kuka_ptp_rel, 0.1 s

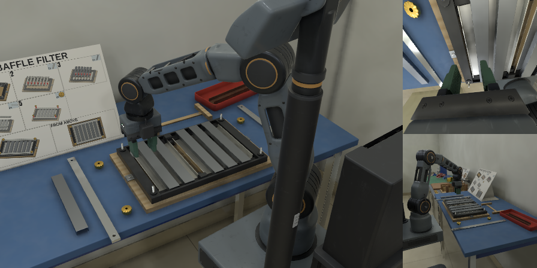R joints -31 11 105 0 65 36, 413 210 91, -1 -1 -100, -9 -100 1, 41. Torso joints 394. Base. Camera -436 638 766, 67 -49 -56, -59 -81 1

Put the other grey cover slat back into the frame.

PTP_REL {A1 -2.76, A2 3.30, A3 -4.58, A4 0.02, A5 1.26, A6 2.76}
